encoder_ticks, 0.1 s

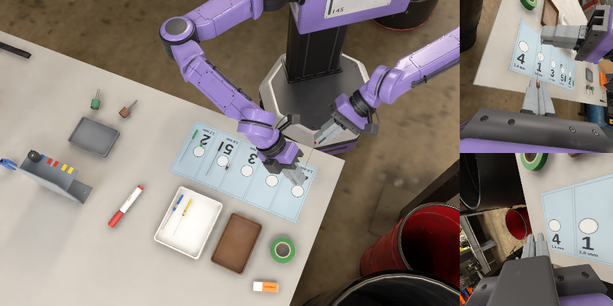R joints 96 73 91 102 -59 -70 86, 584 -299 88, 47 39 -79, -48 -64 -60, 6. L joints 108 7 75 89 97 34 46, 492 -213 93, 20 -74 -65, -48 -65 59, 4. Torso joints 586. Camera 914 -465 1152, -38 1 -92, 21 98 -7
3143,2880,3086,3204,1375,1247,3024,6,3281,2132,2903,3057,3147,2430,2576,4,586

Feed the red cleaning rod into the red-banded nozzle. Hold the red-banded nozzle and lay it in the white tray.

3143,2880,3086,3204,1375,1247,3024,0,3277,2131,2905,3051,3150,2433,2567,0,586
